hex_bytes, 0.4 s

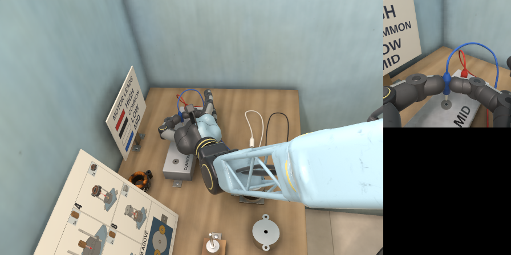R -117 638 625, -40 25 88, 91 3 41, 4, tips 0 -15 157, 30 95 177, 0 12 159, -30 97 176. Camera 725, -10 74 67, 99 13 0

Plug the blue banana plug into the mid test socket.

7BD80A7FA7E6836806FFF800800800800800800800800800800800800
